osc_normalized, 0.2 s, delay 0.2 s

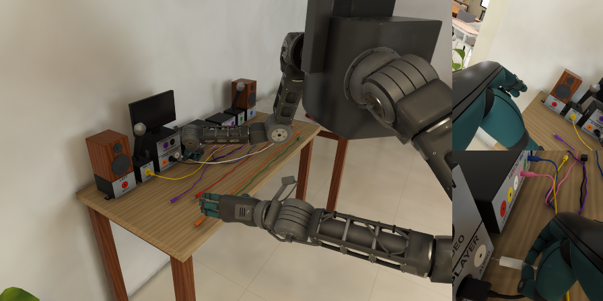R 436 -511 32, 45 -22 -86, -73 -66 -21, 0, tips 17 37 106, 19 53 108, 7 44 66, -10 42 59. L 348 100 247, 9 -89 -44, -99 -2 -15, 96, tips 15 12 123, 21 -106 124, 4 -106 125, -13 -107 122. Base. Camera 447 744 726, -14 -88 -46, -99 16 -1

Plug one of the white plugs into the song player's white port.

[0.000, 0.000, 0.000, 0.000, 0.000, 0.000, 1.00, 0.000, 0.000, 0.000, 0.000, 0.000, 0.000, 0.000, 0.000, 0.008, 0.000, 0.000, 0.007, 0.000, 0.000, 0.000, 0.000, 0.000, 0.000, -1.00, 0.000, 0.000, 0.000, 0.000, 0.000, 0.000, 0.000, 0.000, 0.000, 0.000, 0.000, 0.000, 0.000, 0.000, 0.000]
